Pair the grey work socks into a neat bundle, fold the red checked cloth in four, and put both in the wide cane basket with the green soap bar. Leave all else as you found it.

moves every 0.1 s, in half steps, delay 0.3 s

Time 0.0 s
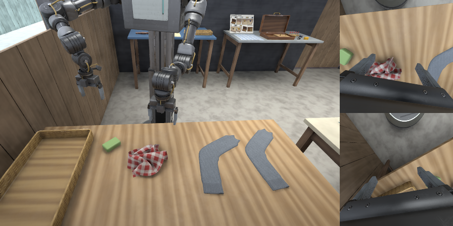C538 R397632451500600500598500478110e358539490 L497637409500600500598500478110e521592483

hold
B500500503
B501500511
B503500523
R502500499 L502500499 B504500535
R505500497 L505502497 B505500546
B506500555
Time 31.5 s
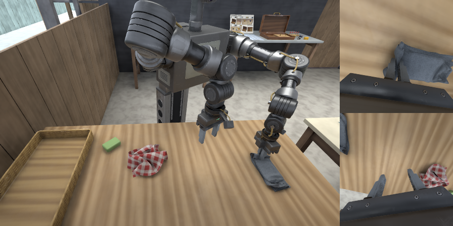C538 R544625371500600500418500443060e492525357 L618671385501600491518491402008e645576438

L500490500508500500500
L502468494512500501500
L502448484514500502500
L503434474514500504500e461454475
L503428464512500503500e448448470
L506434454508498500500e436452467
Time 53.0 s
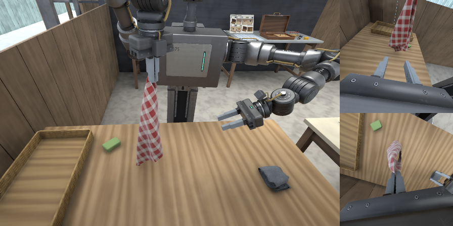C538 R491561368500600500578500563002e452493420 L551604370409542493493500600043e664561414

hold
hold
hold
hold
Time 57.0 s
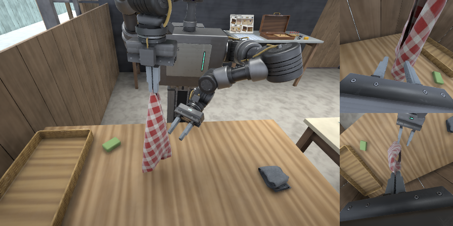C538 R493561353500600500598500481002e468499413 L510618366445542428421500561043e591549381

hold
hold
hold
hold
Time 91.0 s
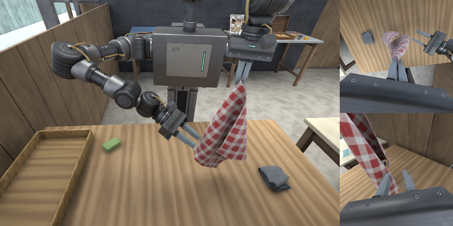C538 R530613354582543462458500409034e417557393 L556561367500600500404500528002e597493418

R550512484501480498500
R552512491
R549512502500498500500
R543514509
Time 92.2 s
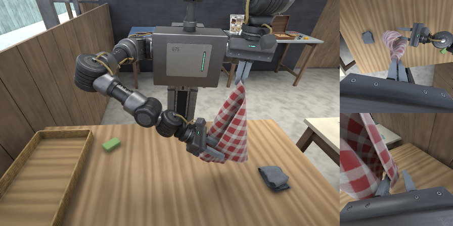C538 R554620349589542482480500402019e439565384 L556561366500600500404500528002e597493418

R500500508
hold
R500500500
hold
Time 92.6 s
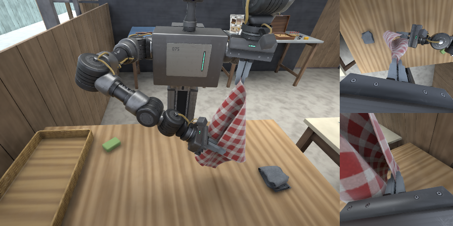C538 R555620351589542482480500402002e439564384 L556561367500600500404500528002e597493418

hold
hold
hold
hold
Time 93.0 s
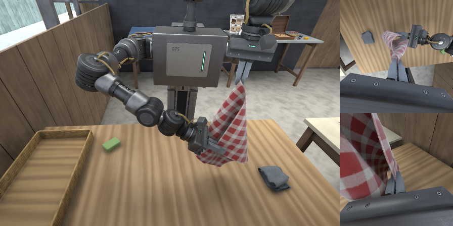C538 R555620351589542482480500402002e439564384 L556561367500600500404500528002e597493418

hold
hold
hold
hold
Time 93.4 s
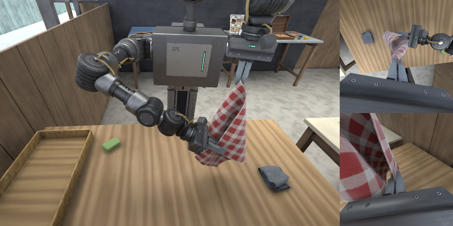C538 R555620351589542482480500402002e439564384 L556561367500600500404500528002e597493418

hold
hold
hold
hold
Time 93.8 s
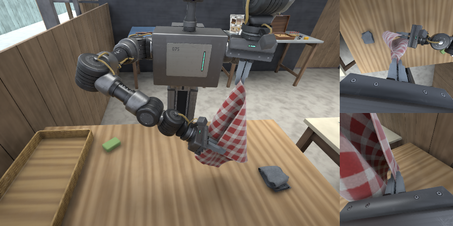C538 R555620351589542482480500402002e439564384 L556561367500600500404500528002e597493418

hold
hold
hold
hold
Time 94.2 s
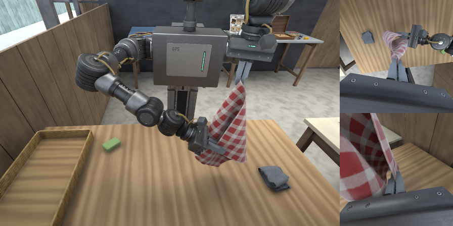C538 R555620351589542482480500402002e439564384 L556561367500600500404500528002e597493418

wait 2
R468482504486494521500 L490512524503504497500
R436464508475486541500 L479526550505510495500
R413448510467478555500 L469534571505514495500
R407448515469474562500 L468534576505516497500
R407448515471472563500e517348552 L468534574507516498500
R406448511473468563500e528358559 L469536571507516498500
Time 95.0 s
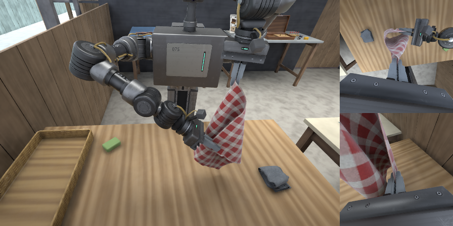C538 R545614352579558482490483402002e436547387 L552566374502600502406501533002e599493417

R404450510477464564500e528382559 L469536571507514496500
R404450512479462563500e531402556 L467536572507516496500
R404448512483460564500e534418550 L466536574509516496500
R404448512488458563500e543426548 L467536572509516498500
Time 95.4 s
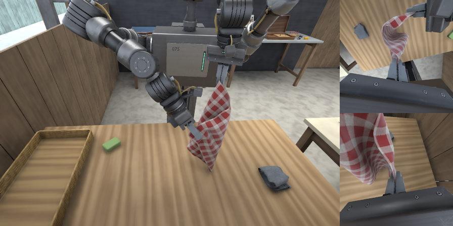C538 R526604354553583482521467408002e440520398 L546573388505600506410502543002e600495416

R406448513494456563500e550436546 L469538572509514498500
R408450511496456561500e557442544 L471536571509516498500
R410450512499458560500e567448544 L472534569507514498500
R418454512502462554500e565456538 L472530561507514498500
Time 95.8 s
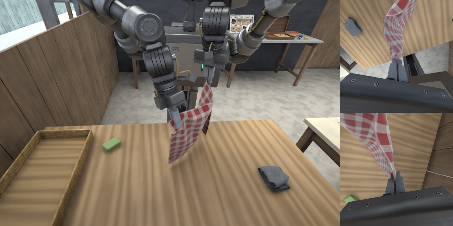C538 R508594357520597484558475422002e447505407 L540580403508599510415502553002e596497412

R449470507504476534500e546476522 L482520539
R479488503502490515500e523492508 L492508516
hold
R501500498
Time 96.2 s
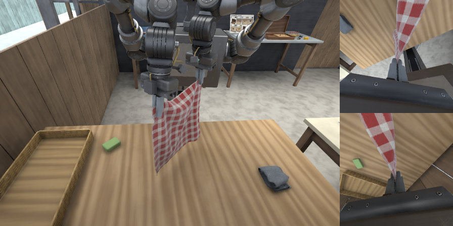C538 R493586359491599486579498439002e457497414 L535586415511598513420501560002e590499410

hold
hold
hold
hold
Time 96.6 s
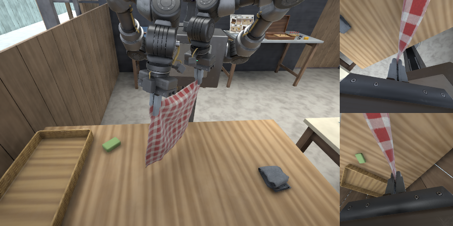C538 R492586358490598486580500439002e458497415 L534586415511598514420500560002e590500409

hold
hold
hold
hold
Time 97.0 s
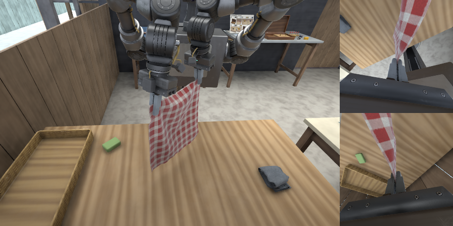C538 R492586359490598486580500439002e458497415 L534586415511598514420500560002e590500409

hold
hold
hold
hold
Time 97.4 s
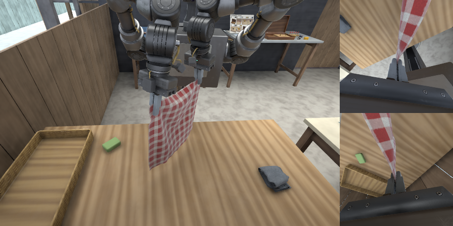C538 R492586359490598486580500439002e458497415 L534586415511598514420500560002e590500409

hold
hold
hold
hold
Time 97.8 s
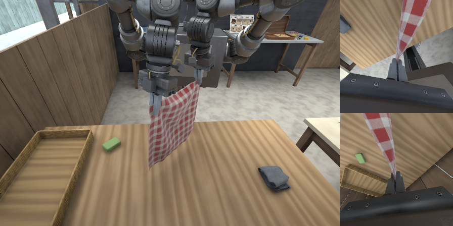C538 R492586359490598486580500439002e458497415 L534586415511598514420500560002e590500409

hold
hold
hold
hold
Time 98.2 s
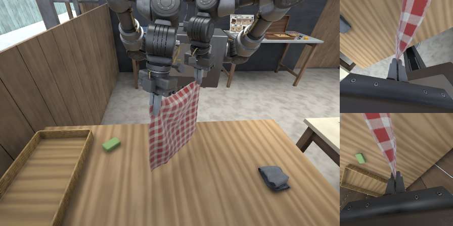C538 R492586359490598486580500439002e458497415 L534586415511598514420500560002e590500409

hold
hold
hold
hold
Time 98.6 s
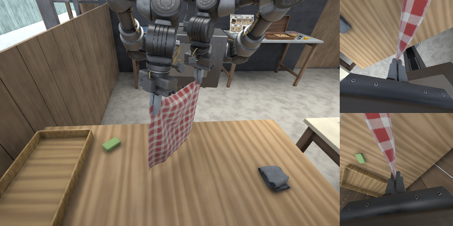C538 R492586359490598486580500439002e458497415 L534586415511598514420500560002e590500409

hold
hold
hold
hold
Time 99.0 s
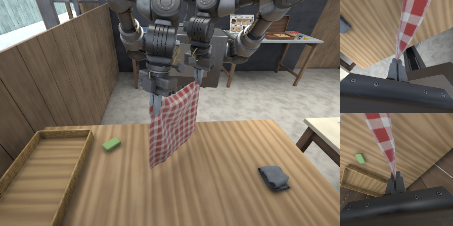C538 R492586359490598486580500439002e458497415 L534586415511598514420500560002e590500409

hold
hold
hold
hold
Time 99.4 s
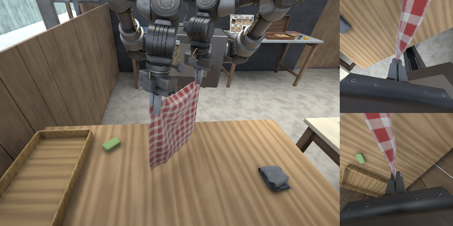C538 R492586359490598486580500439002e458497415 L534586415511598514420500560002e590500409

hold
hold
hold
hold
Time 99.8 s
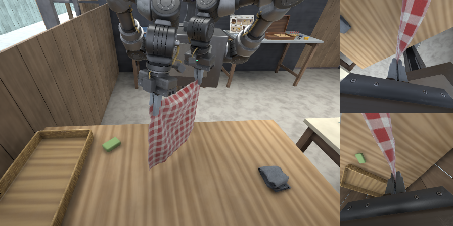C538 R492586359490598486580500439002e458497415 L534586415511598514420500560002e590500409

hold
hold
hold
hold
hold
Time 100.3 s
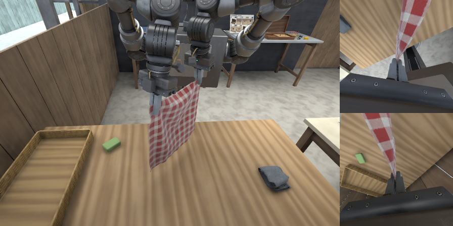C538 R492586359490598486580500439002e458497415 L534586415511598514420500560002e590500409

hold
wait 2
R511520488499498498500 L515520491499502498500
R524540477497498495500 L529540483497502495500
R535556468495500495500 L540556473495502495500e507518481
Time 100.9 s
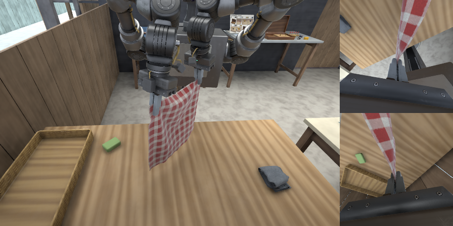C538 R492586359490598486580500439002e458497415 L534586415511598514420500560002e590500409

R538560464495500495500 L543558470496500493500
R542560466494498492500 L545560470494500492500
R542558467494498492500 L544558472494502492500
R542556467494500492500 L545558470492502492500
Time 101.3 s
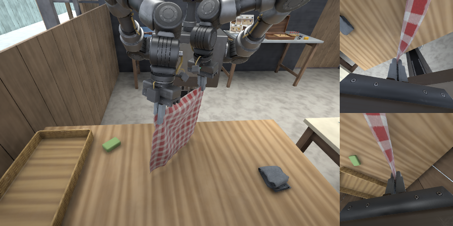C538 R498595353493598484580496440002e460503408 L541595410514598511420505560002e592503406

R542558467494500492500 L545556468494502492500
R542558466492498492500 L546558467494500492500
R544556466492498492500 L544556466494500492500
R544556466494498492500 L543556468494500492500
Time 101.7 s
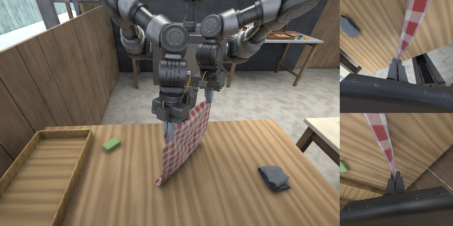C538 R506607347498598480580489440002e465512400 L550607405520598507422511561002e592509401

R544556466494500492500 L543554468494502492500e502532478
R546556467494500492500 L546556467494502492500e502532478
R546556467494498492500e520562470 L546556467494502492500
R545556468494498492500e518564472 L544556466494500492500
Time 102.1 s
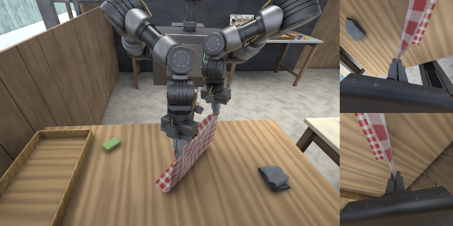C538 R516620339504597475579482442002e470522394 L560620397525597503423518561002e593516395

R542556467494500492500e521564475 L544556466494500492500
R544556466494500492500 L544556466494502492500
R546556467494498492500 L543554468493502494500
R545554468494498492500e527568484 L543554468493502494500
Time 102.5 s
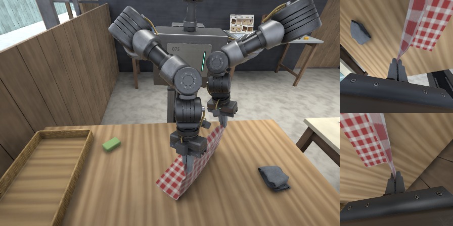C538 R524630333508596472579476443002e475534389 L568630391530595500424524560002e594524390

R539546471493498494500e516564488 L539548471493500494500
R523530481495500495500e510542492 L523530481495500495500
Re505514497 L508510494
R499498502498500499500
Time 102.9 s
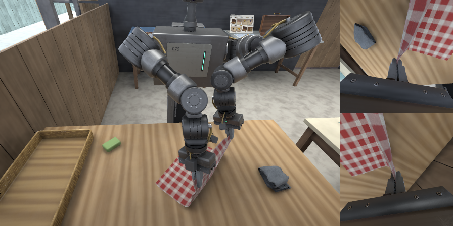C538 R533640327513594469578471445002e480547386 L576640385534594496425529560002e596532386

L499498504
R499500502
hold
hold
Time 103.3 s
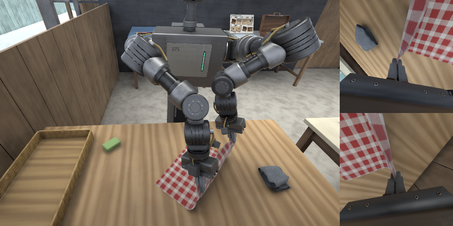C538 R534642326514594468578469445002e481549385 L577642384535594495426531559002e596534386

hold
hold
hold
hold
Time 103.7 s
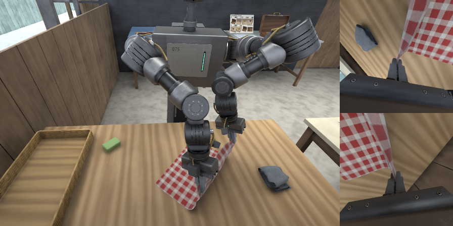C538 R534642326514594468578469445002e481549385 L577642384535594495426531559002e596534386

hold
hold
R481504508500498500500 L478506513500498500500
R465512516500496500500 L459512524500496500500
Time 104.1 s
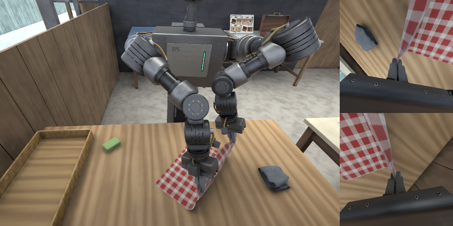C538 R534642326514594468578469445002e481549385 L577642384535594495426531559002e596534386

R448524524 L441522536501496498500
R441532528501496498500 L436530539501496498500
R440538534 L436540541
R443542537 L440542540
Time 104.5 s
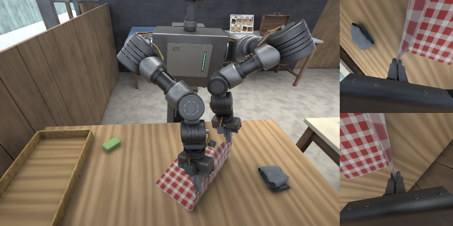C538 R528644329514594468579469446002e475548384 L571644388535594496424531558002e589536385

R446546540 L444544539499500502500e430542498
R447544538 L449544538e435540502
R450542534 L452544535
R452542533501500502500e447534497 L454542533501500502500
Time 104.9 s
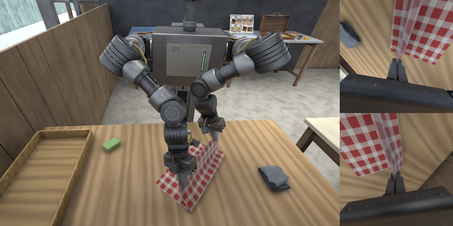C538 R517652336515594468579469447002e463550383 L559652396535593496424531557002e574544383

R459538531e453538496 L457536530
R462536527501500502500 L462534527
R464532526501500502500 L464534526501500502500
R464532526501500502500 L464534526
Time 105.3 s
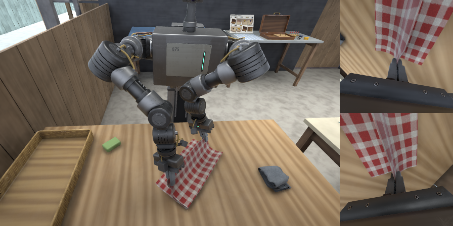C538 R507661342515594469579470447002e453556382 L549661402534594497424530557002e564553384

R469530525501500502500 L467530522501500502500e474542506
R470528521501500502522 L472526520501500502522e487548501
R480518513 L482518514e496536499
Le498516499
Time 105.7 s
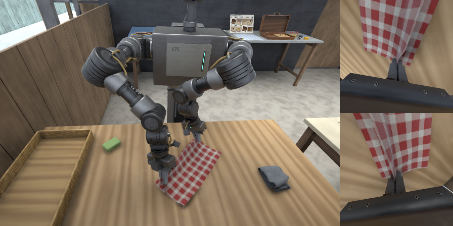C538 R500667347513594469580472447002e447559383 L542667407533594498423528557002e557560385

hold
hold
hold
R499494502 L498494501
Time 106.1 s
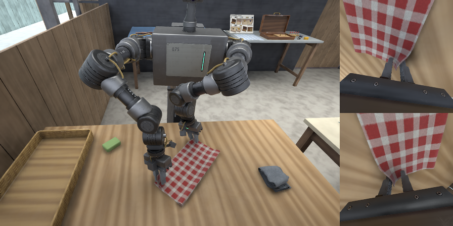C538 R498669349513595470580472447024e446560383 L540669409532595498423527558024e556565385

R490474508 L490474508
R480450513 L479450515
R475436518e455460515 L475436518
R480440522502504499505e455470515 L479442515498494501506
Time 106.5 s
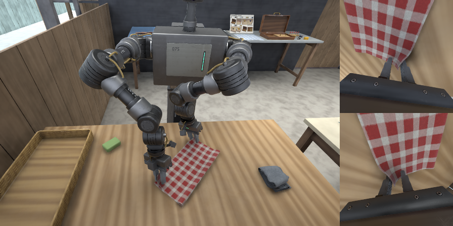C538 R497668349512595470580473447024e445559383 L539668409532595498423527558024e556563385

R505460530508528492500 L507466496493468511500
R537482541515554483512 L538492473489438520512
R564494550520576478500 L565508457487416528500
R574496557523588477507 L574512455488406530507
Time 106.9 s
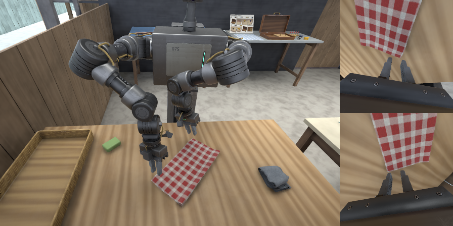C538 R494656355513595471572471437035e438553385 L537657411528596499415526546036e557555386

R573494562523594477500 L572508455492404529500
R570492566523596477507 L567508456497402526507e683518496
R570494566522594479500e558512490 L565508455502402525500e678522515
R574496567523592481504e564512492 L568510454508402525505e676524531
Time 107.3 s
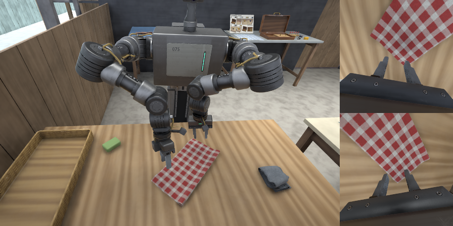C538 R508655366513597478520476405049e446555383 L551659402508600504402508484050e588558379

R576500574521582485500e572518494 L567510458512410524500
R578504580518572486500e573518496 L559508464513420520500
R574512588513552491500 L535504478510450511500
R567516590510532494500 L513500491
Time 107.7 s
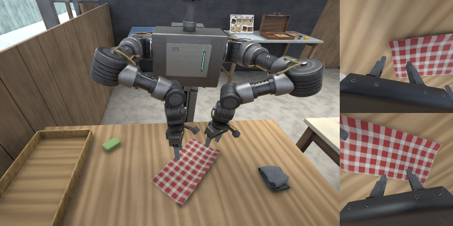C538 R523655380513598484460491409054e458558382 L564661393487599508431497428056e623562384

R565520591505514497500 L498498499500498500500
R560524586501506498503
R555522576500500500500 L500500500
R544518561
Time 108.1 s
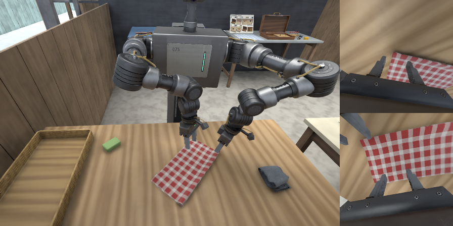C538 R535657395514598487443497418054e475563382 L567661391483598509443497418056e633565389

R526508536
hold
hold
hold
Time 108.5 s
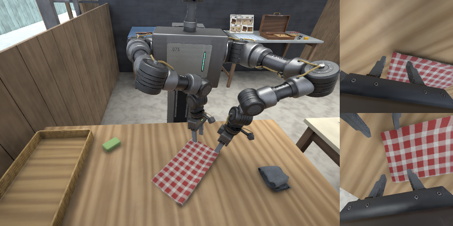C538 R544661408514598487443497418057e489567385 L567661391483598509443497418056e633565389

hold
hold
hold
hold
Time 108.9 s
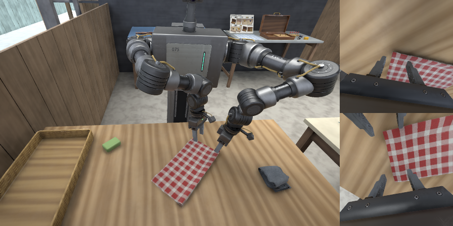C538 R544661408514598487443497418057e489567385 L567661391483598509443497418056e633565389

R497516503500504500500 L492516506500502500500
R496532507500506500500 L487530511500504500500
R496544507500506500500 L486542513500506500500
R499542504 L490542508
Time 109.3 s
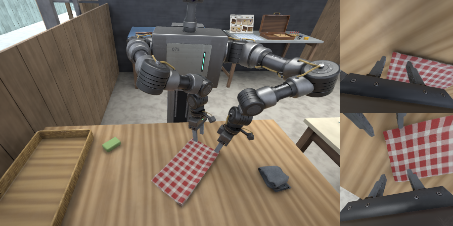C538 R544662408514598487442497419057e489567385 L566662391483598509442497418056e632565388

R497538503500502500500 L495538505500502500500
R499530504 L498530501
R500518500 L500518500
R500506500500500500480 L498508499500500500482
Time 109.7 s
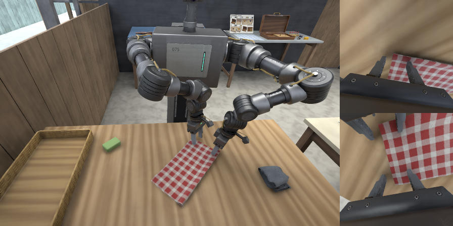C538 R543671409513598487440497420057e490574386 L564671393483598509440497420056e629572387

R499504498 L497504497
R495502495500500500461 L495502495500500500463
R493502488 L490502489
R489504485501500498460 L489502487500500500461
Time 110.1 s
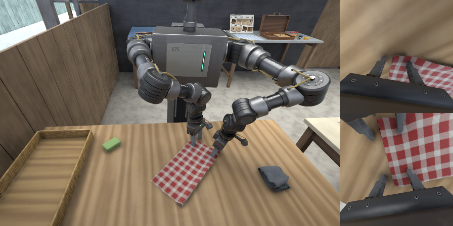C538 R543672409513598486439497421049e490576386 L564672393483598509440497420046e629574387

R488504484501500498490 L488504484
R486504484502500499493 L488504482
R486504482502500501500 L488504482
R488504482500500500491 L488504482
